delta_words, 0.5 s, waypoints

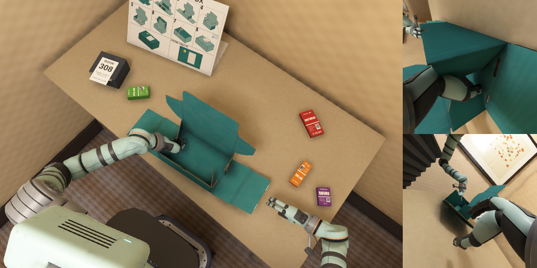R 246 1086 150, -51 78 36, -63 -62 46, 55, tips 13 6 105, 18 73 106, 3 73 105. L -97 1118 417, 28 70 66, -84 -17 52, 0, tips 23 -34 104, 15 -42 104, 4 -38 101. Base. Camera 1144, -1 93 37, 100 1 0

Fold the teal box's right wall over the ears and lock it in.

R left 7 down 16 away 8 tipnear 1 tipright 2 close 16t500506500i500495500m500494500 L left 1 down 4 tipaway 1 tipright 1t498479491i502510495m501512491 B500499500
